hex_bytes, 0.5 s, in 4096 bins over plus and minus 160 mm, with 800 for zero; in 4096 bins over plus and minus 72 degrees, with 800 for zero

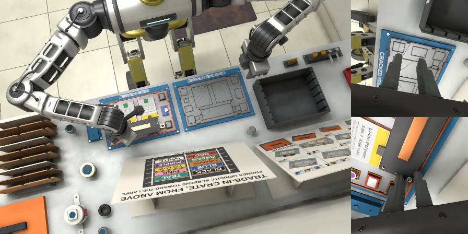R -196 964 223, -1 100 0, 78 1 -62, 16. L 225 878 426, 0 100 0, 24 0 -97, 25. Base. Camera 989, -2 96 29, 100 2 0

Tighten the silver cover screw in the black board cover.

8028067FE7FB7FB453DAD800800800800800800C5F800800800
